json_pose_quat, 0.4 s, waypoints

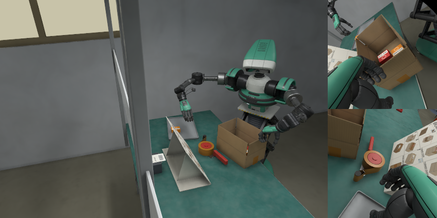R 562 -262 171, -17 14 -98, 60 80 1, 56, tips 15 11 124, 21 83 125, 4 82 125, -13 83 121, -27 84 110. L 567 322 217, 1 0 -100, 25 97 0, 40, tips 15 -19 124, 21 -74 126, 4 -74 125, -12 -75 121, -27 -77 110. Base. Camera 1767 699 1021, -62 -64 -45, -70 71 -5
{"right": {"position": [0.562, -0.262, 0.171], "rotation": [0.103, -0.315, -0.943, -0.037], "gripper": 0.056, "thumb": [0.015, 0.011, 0.124], "index": [0.021, 0.083, 0.125], "middle": [0.004, 0.082, 0.125], "ring": [-0.013, 0.083, 0.121], "little": [-0.027, 0.084, 0.110]}, "left": {"position": [0.567, 0.322, 0.217], "rotation": [0.005, 0.128, 0.992, -0.001], "gripper": 0.040, "thumb": [0.015, -0.019, 0.124], "index": [0.021, -0.074, 0.126], "middle": [0.004, -0.074, 0.125], "ring": [-0.012, -0.075, 0.121], "little": [-0.027, -0.077, 0.110]}, "base": [0.000, 0.000, 0.000]}

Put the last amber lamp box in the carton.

{"right": {"position": [0.577, -0.388, 0.066], "rotation": [0.115, -0.339, -0.933, -0.043]}, "left": {"position": [0.567, 0.322, 0.218], "thumb": [0.015, -0.020, 0.124], "index": [0.021, -0.075, 0.126], "middle": [0.004, -0.075, 0.125]}}
